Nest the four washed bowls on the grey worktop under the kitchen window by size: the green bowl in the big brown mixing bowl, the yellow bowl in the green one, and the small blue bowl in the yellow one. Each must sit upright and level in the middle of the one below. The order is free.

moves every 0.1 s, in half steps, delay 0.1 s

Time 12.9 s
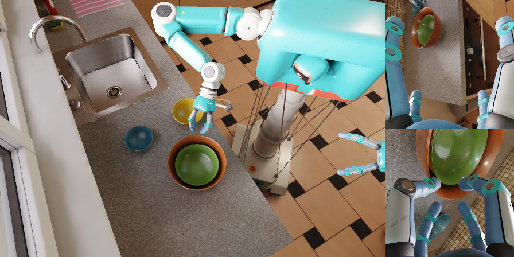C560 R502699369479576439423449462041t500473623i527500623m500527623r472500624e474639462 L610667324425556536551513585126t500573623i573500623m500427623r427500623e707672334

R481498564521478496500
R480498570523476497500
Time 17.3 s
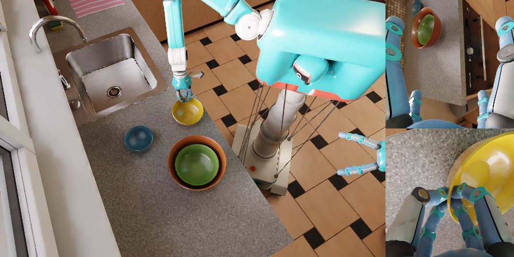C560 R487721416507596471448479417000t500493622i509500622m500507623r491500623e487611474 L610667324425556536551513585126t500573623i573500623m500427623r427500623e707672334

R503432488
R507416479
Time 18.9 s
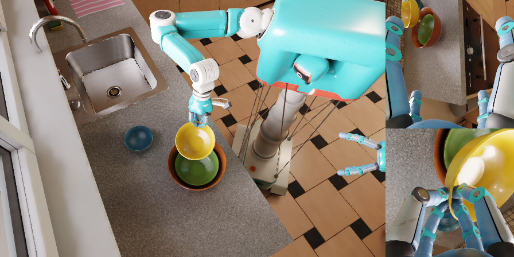C560 R504688358491596475412481457000t500493622i509500622m500507623r491500623e473649430 L610667324425556536551513585126t500573623i573500623m500427623r427500623e707672334

R515528461500514500500t499520485i472499479m498469472r532499474
R508524482499510502500t499520485i472499479m498469472r532499474
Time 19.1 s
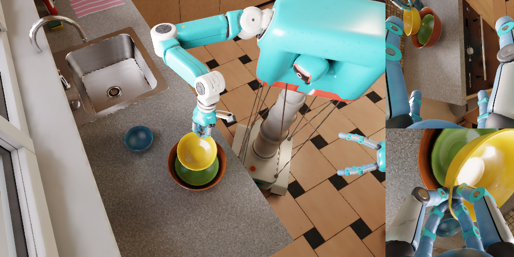C560 R506692351490597476409482463000t500493622i509500622m500507623r491500623e475653424 L610667324425556536551513585126t500573623i573500623m500427623r427500623e707672334

R504514495t499520485i472499479m498469472r532499474
Rt499520485i472499479m498469472r532499474
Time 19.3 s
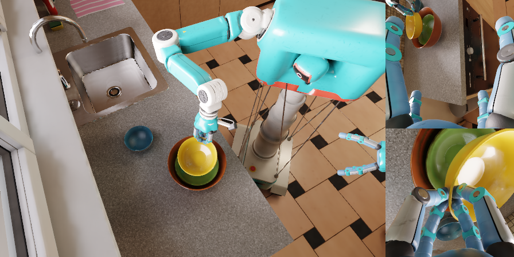C560 R507695350489597477408481466000t500493622i509500622m500507623r491500623e476654423 L610667324425556536551513585126t500573623i573500623m500427623r427500623e707672334

Rt499520485i472499479m498469472r532499474
Rt499520485i472499479m498469472r532499474
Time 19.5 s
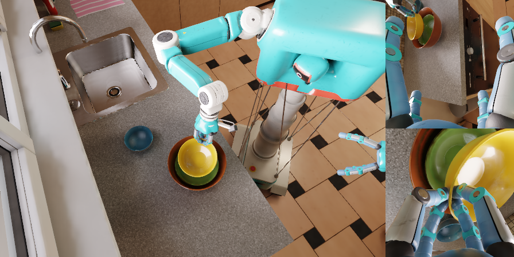C560 R507695350489597476408481466000t500493622i509500622m500507623r491500623e475654423 L610667324425556536551513585126t500573623i573500623m500427623r427500623e707672334

R499496502t499520485i472499479m498469472r532499474
R499512502497500501500t499520485i472499479m498469472r532499474
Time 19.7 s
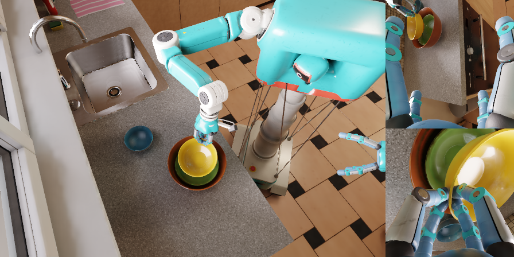C560 R507695350489597476408481466000t500493622i509500622m500507623r491500623e475654423 L610667324425556536551513585126t500573623i573500623m500427623r427500623e707672334

R497532503495500502500t499520485i472499479m498469472r532499474
R496554505495500502500t499520485i472499479m498469472r532499474
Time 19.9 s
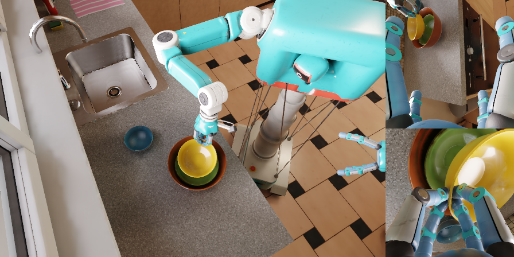C560 R506699350488596475408480466000t500493622i509500622m500507623r491500623e475656424 L610667324425556536551513585126t500573623i573500623m500427623r427500623e707672334

R494568504496500505500t499520485i472499479m497469472r532499474
R497564503496500505500t499520485i472499479m497469472r532499474
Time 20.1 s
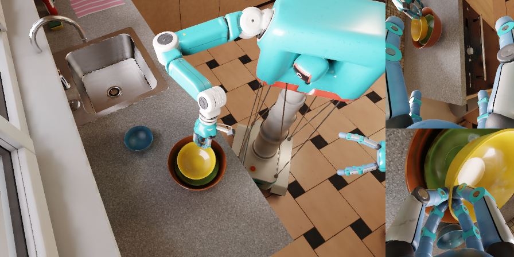C560 R505707350487596474408478466000t500493622i509500622m500507623r491500623e475659425 L610667324425556536551513585126t500573623i573500623m500427623r427500623e707672334

R499546502t499520485i472499479m497469472r532499474
R499530502t499520485i472499479m497469472r532499474
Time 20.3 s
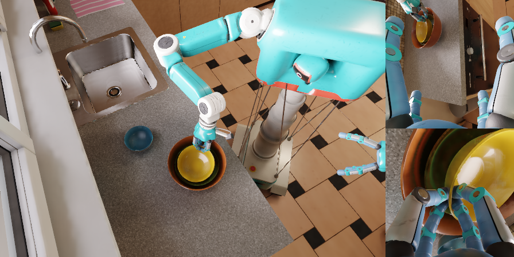C560 R505713350486595473409477467000t500493622i509500622m500507623r491500623e476662426 L610667324425556536551513585126t500573623i573500623m500427623r427500623e707672334

R499520502t499520485i472499479m497469471r532499474
R501508503t499520485i473499480m497469472r532499474
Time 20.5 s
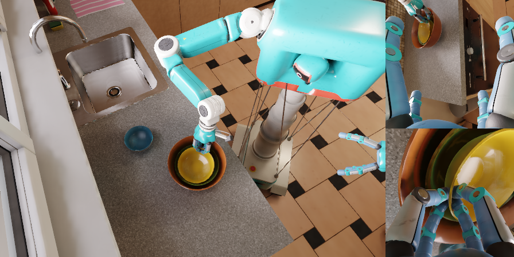C560 R505716350486595473409477467000t500493622i509500622m500507623r491500623e476664426 L610667324425556536551513585126t500573623i573500623m500427623r427500623e707672334

Rt499520485i473499480m497469472r532499474
Rt499520485i473499480m497469472r532499474
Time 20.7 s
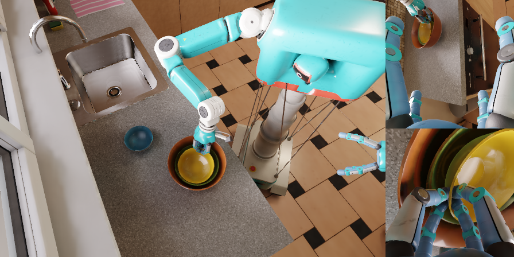C560 R505716350486595473409477467000t500493622i509500622m500507623r491500623e476664426 L610667324425556536551513585126t500573623i573500623m500427623r427500623e707672334

Rt499520485i473499480m497469472r532499474
Rt499509493i484499490m498480485r521499486
Rt500492499i506500500m500506500r494500500
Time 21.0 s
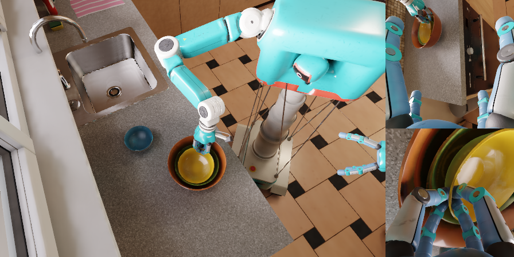C560 R505716350486595473409477467001t500493622i509500623m500507623r491500623e476664426 L610667324425556536551513585126t500573623i573500623m500427623r427500623e707672334

hold
Rt500492498i506500500m500506500r494500500
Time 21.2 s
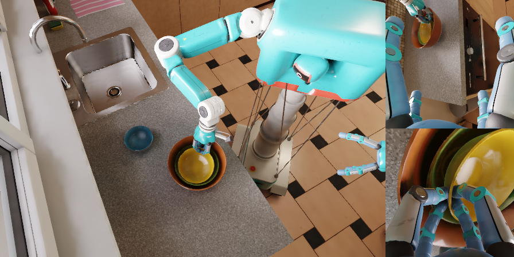C560 R505716350486595473408477467007t500489621i512500622m500509623r488500623e476664426 L610667324425556536551513585126t500573623i573500623m500427623r427500623e707672334

R503500503t500491499i506500500m500506500r494500501
Rt500490500i506500500m500506500r498500501
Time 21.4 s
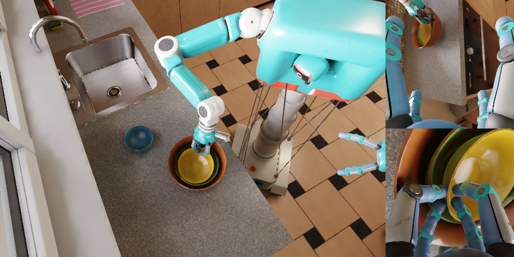C560 R505716349486595473408477467014t500486619i515500622m500513623r485500623e476663426 L610667324425556536551513585126t500573623i573500623m500427623r427500623e707672334

Rt500492502i506500500m500506500r503500501
Rt500496504i506500499m500507500r506500500
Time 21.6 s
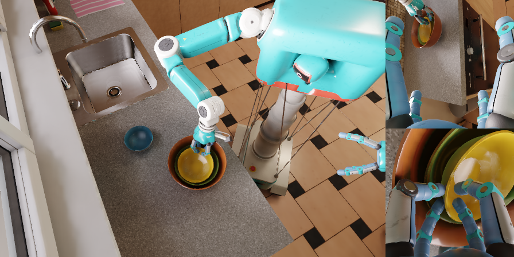C560 R505716349486595473408477467021t500481620i518500622m500516623r483500624e476663426 L610667324425556536551513585126t500573623i573500623m500427623r427500623e707672334

Rt500503504i507500500m500508501r506500500
Rt500507503i507500500m500509501r508500498
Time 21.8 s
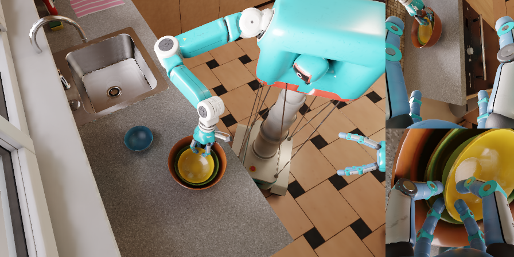C560 R505716350486595473408477467026t500481623i521500622m500520623r485500625e476663426 L610667324425556536551513585126t500573623i573500623m500427623r427500623e707672334

Rt500507502i509500501m500508501r510500496
R501504503t500510499r510500495
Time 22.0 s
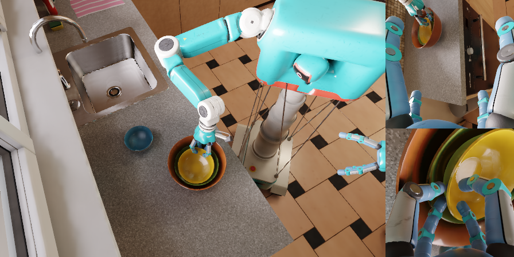C560 R505716350486595473408477467026t500486624i526500622m500525624r489500624e476664426 L610667324425556536551513585126t500573623i573500623m500427623r427500623e707672334

Rt500508497r506500496
Rt500503495i502500500r502500498
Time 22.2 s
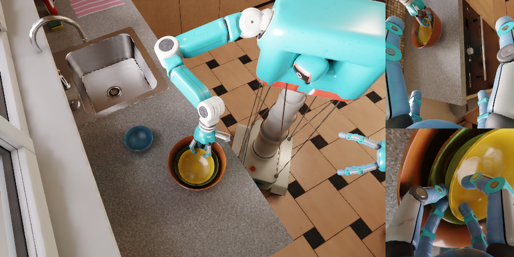C560 R505717350486595473408477467023t500491623i529500622m500527624r492500622e476664426 L610667324425556536551513585126t500573623i573500623m500427623r427500623e707672334

Rt500497497m500501500r497500499
Rt500495500r494500501
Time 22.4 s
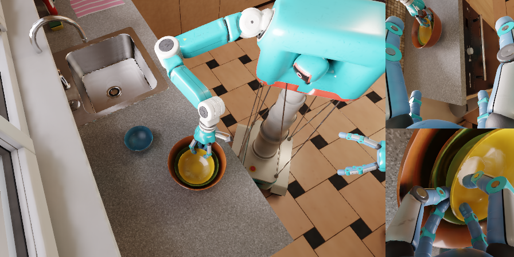C560 R505717350486595473409477467023t500491620i530500622m500528624r492500621e476664426 L610667324425556536551513585126t500573623i573500623m500427623r427500623e707672334

R501486503t500498502r498500501
R499474506t500501502r502500500
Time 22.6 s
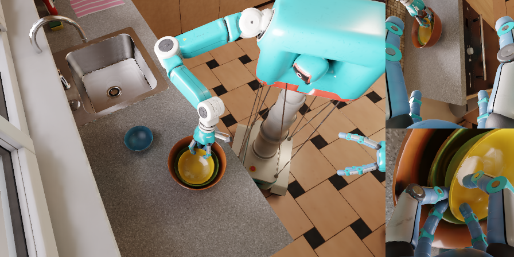C560 R505716350486595473408477467027t500488622i530500622m500528624r489500622e476663426 L610667324425556536551513585126t500573623i573500623m500427623r427500623e707672334

R485460513t500501501i502500500m500501500r502500500
R469452521500502500500t500499500i503500500m500503500r500500499
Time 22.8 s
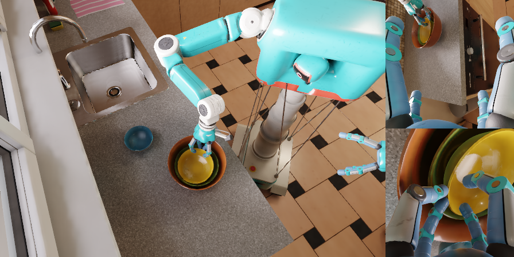C560 R504712351486595473409477467025t500489622i530500622m500528624r490500622e475661428 L610667324425556536551513585126t500573623i573500623m500427623r427500623e707672334

R451454533500510500500t500487500i509500500m500507499r487500500
R434462545500520500500t500483500i511500500m500509499r481500501
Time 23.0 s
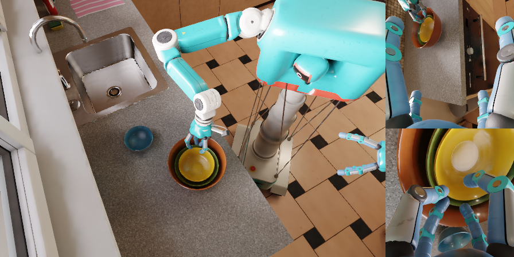C560 R498707354485595473408477470031t500486623i533500622m500530624r489500621e473656433 L610667324425556536551513585126t500573623i573500623m500427623r427500623e707672334

R425474552498526499500t500485500i507500500m500505499
R422486553498526499500i502500501m500499500
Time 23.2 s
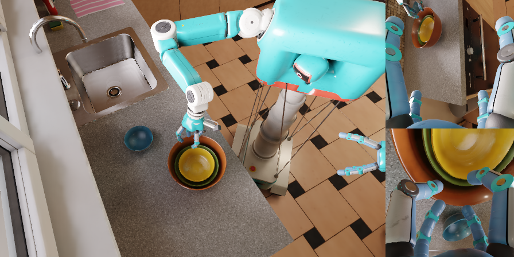C560 R490704360483595474405477479047t500474623i539500623m500535623r476500622e472651440 L610667324425556536551513585126t500573623i573500623m500427623r427500623e707672334

R420494552500526500500i497500501m500495500r495500501
R420500552500526500500i494500500m500494500
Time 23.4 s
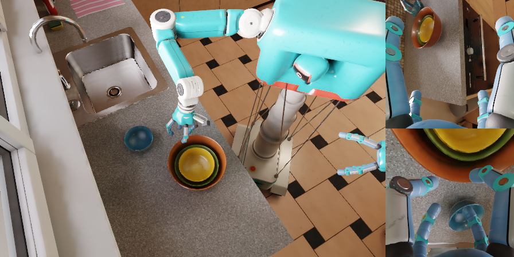C560 R481704365480595476403477488048t500472623i539500623m500534623r472500623e472646447 L610667324425556536551513585126t500573623i573500623m500427623r427500623e707672334

R421508550498526499500i493500500
R419514550498526499500i493500500r499500500
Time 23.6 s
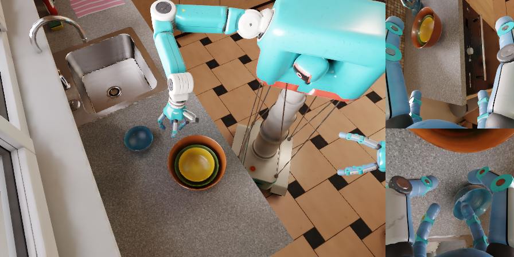C560 R473704371478595477403477498046t500471623i535500623m500530623r472500623e472642453 L610667324425556536551513585126t500573623i573500623m500427623r427500623e707672334

R425520546500524500500i494500500
R434526536500522500500
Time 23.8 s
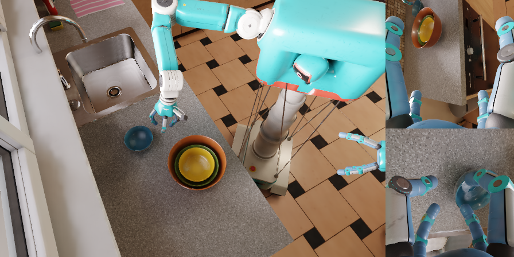C560 R464707376477595479403478507045t500471623i532500623m500530623r471500623e473639457 L610667324425556536551513585126t500573623i573500623m500427623r427500623e707672334

R450528524500518500500
R470526513500512500500
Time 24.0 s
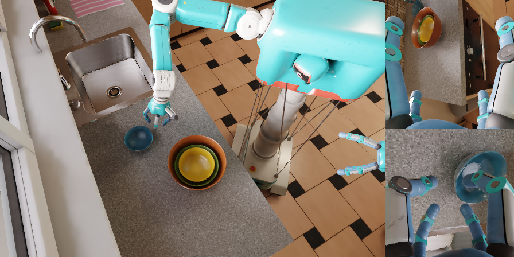C560 R457711379475595481404478515045t500471623i530500623m500529623r471500623e473639458 L610667324425556536551513585126t500573623i573500623m500427623r427500623e707672334

R487516505499506502500
R497504503
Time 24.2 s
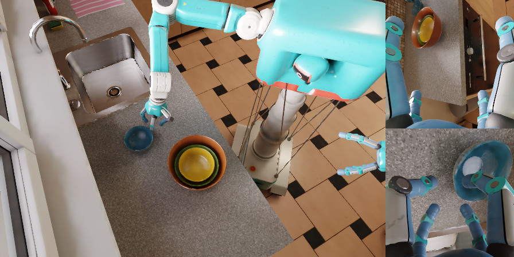C560 R456712379475595481404478517045t500471623i529500623m500529623r471500623e473640458 L610667324425556536551513585126t500573623i573500623m500427623r427500623e707672334

hold
R501498503500500500500
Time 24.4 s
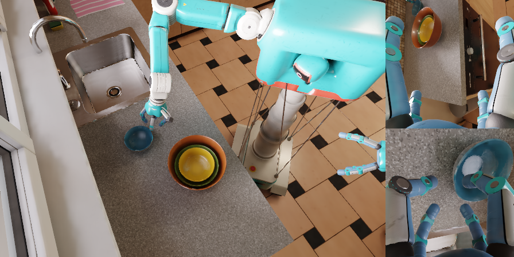C560 R456713379474595481404477517045t500471623i529500623m500529623r471500623e473640458 L610667324425556536551513585126t500573623i573500623m500427623r427500623e707672334

R500498500i499500500m500498500r502500500
R496506498t500504501i495500500m500495500r505500500
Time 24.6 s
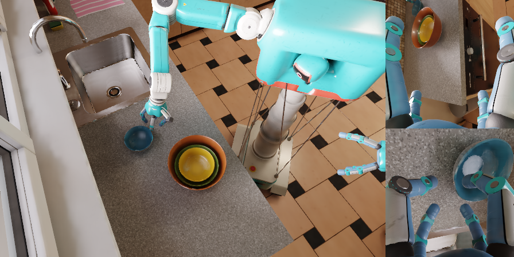C560 R456713379474595481404477517044t500471623i529500623m500529623r471500623e473640458 L610667324425556536551513585126t500573623i573500623m500427623r427500623e707672334

R492520494500502500500
R483536490501502498500t500504500i495500500m500495500r505500500
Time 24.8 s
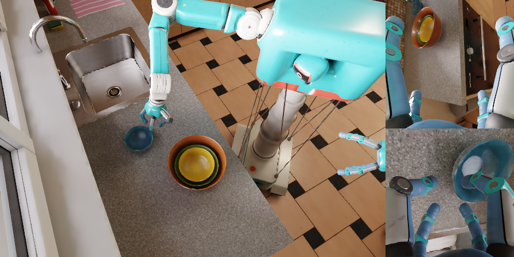C560 R455715379474595481404477518039t500474623i526500623m500526623r474500623e473642457 L610667324425556536551513585126t500573623i573500623m500427623r427500623e707672334

R477548488t500505500i495500500m500495500r505500500
R481546489t500506500i495500500m500495500r505500500
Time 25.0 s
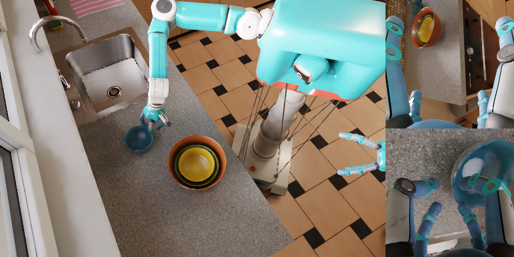C560 R452722377475595482404478518033t500477623i523500623m500523623r477500623e472647455 L610667324425556536551513585126t500573623i573500623m500427623r427500623e707672334

R488534493i495500500m500495500r505500500
R495518496t500505500i495500500m500495500r505500500
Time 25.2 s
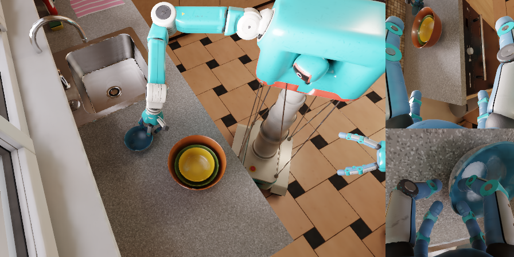C560 R451725376475595482404478518028t500480623i521500623m500521623r479500623e472650454 L610667324425556536551513585126t500573623i573500623m500427623r427500623e707672334

Rt500506500i495500500m500495500r505500500
Ri495500500m500495500r506500500
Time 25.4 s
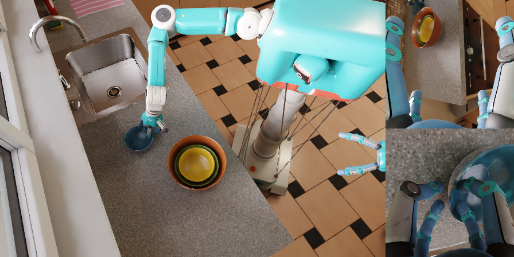C560 R451726376475595482404478518022t500483623i519500623m500518623r482500623e472651453 L610667324425556536551513585126t500573623i573500623m500427623r427500623e707672334

R499496502t500505500i495500500m500495500r506500500
Rt500506500i495500500m500495500r506500500
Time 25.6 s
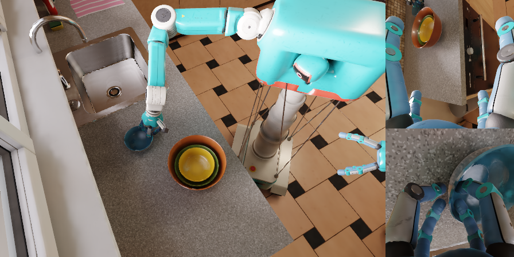C560 R451726376475595482404478518016t500486623i516500623m500516623r485500624e472651453 L610667324425556536551513585126t500573623i573500623m500427623r427500623e707672334

Ri495500500m500494500r506500500
Rt500506500i494500500m500494500r506500500
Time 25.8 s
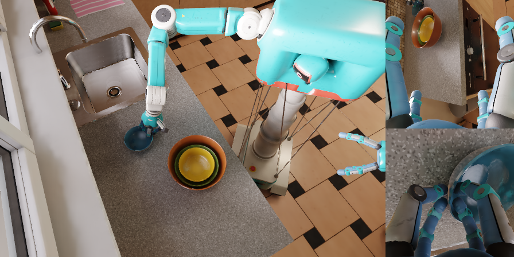C560 R451726376475595482404478518011t500489624i514500624m500513624r488500624e472651453 L610667324425556536551513585126t500573623i573500623m500427623r427500623e707672334

Rt500506500i494500500m500494500r506500500
Rt500503499i499500499m500499499r507500499
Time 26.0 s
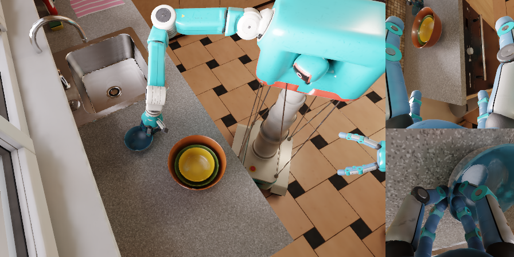C560 R451725376475595482404478518007t500491624i512500624m500512625r491500624e472651453 L610667324425556536551513585126t500573623i573500623m500427623r427500623e707672334

Rt500507496i489500494m500489494r510500494
Rt500515489i477500484m500476484r522500484
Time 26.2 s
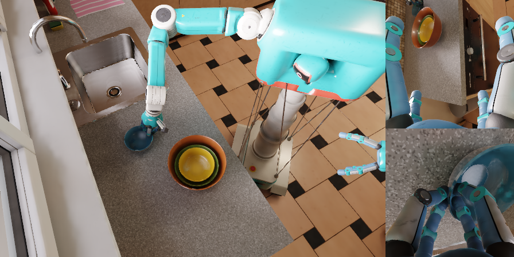C560 R451725376475595482404478518006t500492624i512500624m500512624r492500624e472651453 L610667324425556536551513585126t500573623i573500623m500427623r427500623e707672334

Rt500522483i468500475m500467474r530500474
Rt500518487i473500481m500472480r526500480
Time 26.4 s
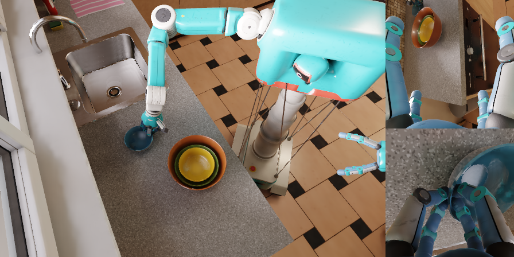C560 R451726376475595482404478518002t500494622i509500622m500509623r493500623e472651453 L610667324425556536551513585126t500573623i573500623m500427623r427500623e707672334

Rt500515490i478500485m500477484r522500484
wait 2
R502488501
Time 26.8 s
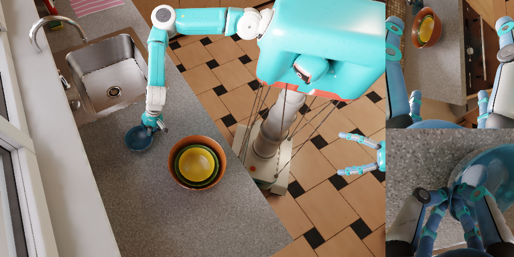C560 R451726376475595482404478518003t500493622i509500622m500509623r493500623e472651453 L610667324425556536551513585126t500573623i573500623m500427623r427500623e707672334

R502476501
R502464501
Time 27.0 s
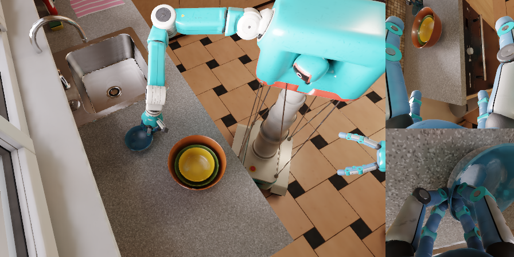C560 R451723376475595482404478518003t500493622i510500622m500510623r493500623e472650454 L610667324425556536551513585126t500573623i573500623m500427623r427500623e707672334

R505454498
R513434495t500516489i477500484m500475482r524500482
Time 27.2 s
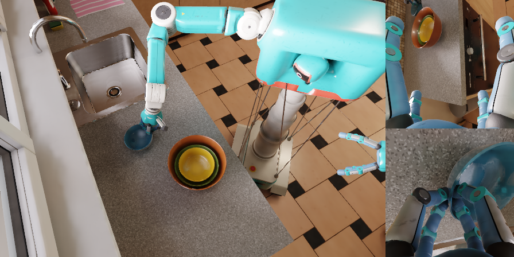C560 R451719376475595482404478518003t500493622i510500622m500510623r493500623e472647454 L610667324425556536551513585126t500573623i573500623m500427623r427500623e707672334

R522418490t500518487i474500481m500472479r527500479
R534412482500492500500t500520486i471500479m500470477r529500476
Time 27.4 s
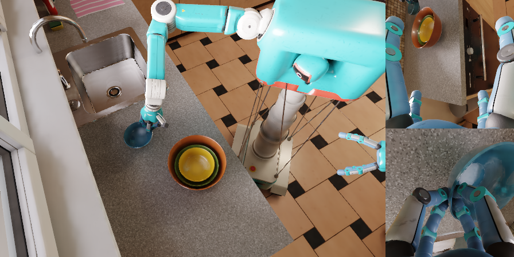C560 R454708374475595482404478517002t500494622i509500622m500509623r493500623e472643454 L610667324425556536551513585126t500573623i573500623m500427623r427500623e707672334

R547416477500482500500t500521485i470500477m500469475r530500474
R559424469500478500500
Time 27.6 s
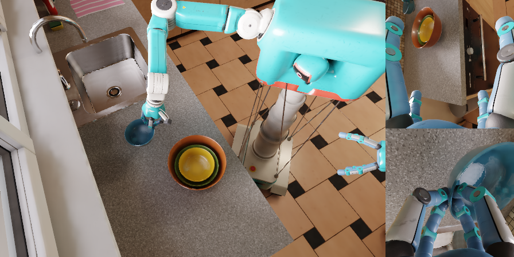C560 R460700371477595480403478509002t500494622i509500623m500509623r493500623e473641454 L610667324425556536551513585126t500573623i573500623m500427623r427500623e707672334

R570434465500478500500
R579448460501478498500
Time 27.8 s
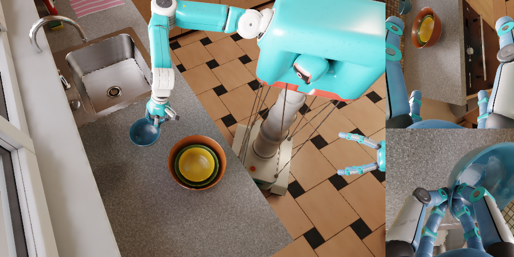C560 R466695368478595479402478503002t500494622i509500623m500509623r493500623e472641451 L610667324425556536551513585126t500573623i573500623m500427623r427500623e707672334

R586460459501476498500
R589472456500476500500
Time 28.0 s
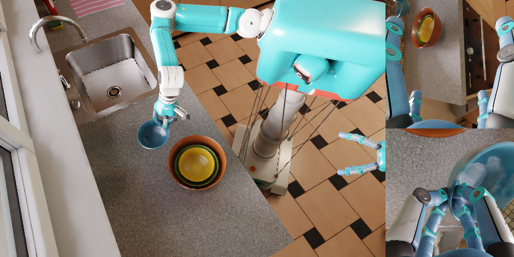C560 R476691363481596477402479494002t500494622i509500622m500509623r493500623e472643446 L610667324425556536551513585126t500573623i573500623m500427623r427500623e707672334

R589482456500478500500
R590496454500478500500
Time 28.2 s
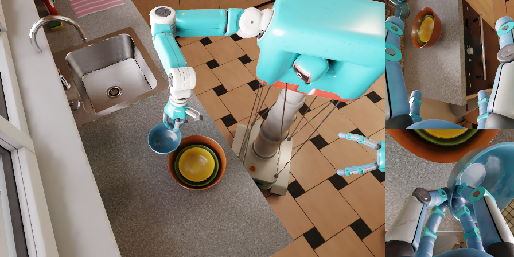C560 R485689358483596476403479486002t500494622i509500622m500509623r493500623e472646439 L610667324425556536551513585126t500573623i573500623m500427623r427500623e707672334

R587506455500478500500
R578518462500480500500
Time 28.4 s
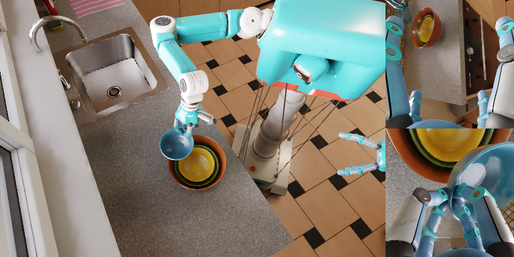C560 R495690353485596475405479478002t500494622i509500622m500509623r493500623e473650431 L610667324425556536551513585126t500573623i573500623m500427623r427500623e707672334

R563526471500482500500
R540528483498488499500
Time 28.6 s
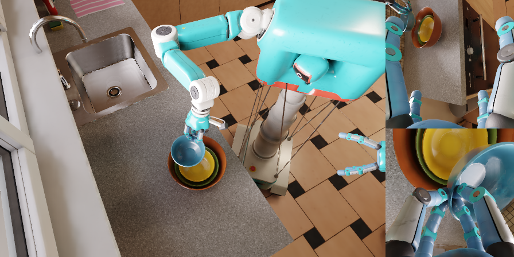C560 R503694348487596475407480470002t500494622i509500622m500509623r493500623e475653425 L610667324425556536551513585126t500573623i573500623m500427623r427500623e707672334

R520524494498492499500
R508512501
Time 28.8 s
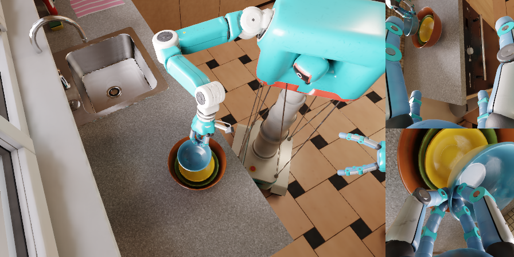C560 R505696348488596474407480468002t500494622i509500622m500509623r493500623e475655424 L610667324425556536551513585126t500573623i573500623m500427623r427500623e707672334

hold
hold
